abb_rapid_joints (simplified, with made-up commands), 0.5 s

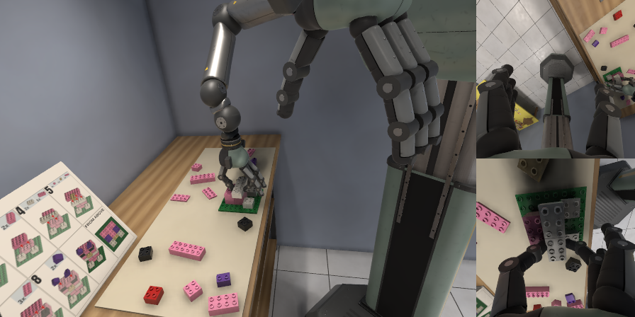R joints 35 83 -80 119 -51 -24 -11, 275 -403 72, -1 2 -100, -60 80 3, 24, tips 0 -21 144, 23 78 145, 0 21 146, -23 78 145. L joints 132 19 -110 113 -69 34 -86, 439 52 452, 0 0 -100, 0 -100 0, 126, tips 0 76 145, 23 -74 147, 0 -74 147, -23 -74 147. Torso joints 886. Base. Camera 673 204 555, -50 -73 -46, -79 60 -11
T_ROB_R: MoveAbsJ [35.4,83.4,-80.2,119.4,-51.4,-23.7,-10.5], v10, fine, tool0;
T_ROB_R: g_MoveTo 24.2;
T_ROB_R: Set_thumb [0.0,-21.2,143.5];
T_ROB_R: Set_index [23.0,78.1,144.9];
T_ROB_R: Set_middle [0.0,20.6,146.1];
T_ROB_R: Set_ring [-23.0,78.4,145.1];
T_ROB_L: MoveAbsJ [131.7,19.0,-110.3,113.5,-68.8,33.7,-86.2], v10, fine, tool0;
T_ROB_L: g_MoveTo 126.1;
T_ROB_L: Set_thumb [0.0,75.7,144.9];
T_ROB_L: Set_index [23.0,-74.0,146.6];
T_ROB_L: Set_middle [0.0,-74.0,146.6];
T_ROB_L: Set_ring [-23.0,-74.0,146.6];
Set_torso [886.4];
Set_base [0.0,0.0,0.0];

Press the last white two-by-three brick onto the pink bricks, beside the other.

T_ROB_R: MoveAbsJ [35.4,83.6,-80.0,119.9,-51.9,-23.3,-10.2], v10, fine, tool0;
T_ROB_R: g_MoveTo 25.7;
T_ROB_R: Set_thumb [0.0,-22.2,143.5];
T_ROB_R: Set_index [23.0,78.5,144.9];
T_ROB_R: Set_middle [0.0,20.2,146.7];
T_ROB_R: Set_ring [-23.0,78.3,145.2];
T_ROB_L: MoveAbsJ [131.8,19.1,-110.2,113.6,-68.8,33.9,-86.2], v10, fine, tool0;
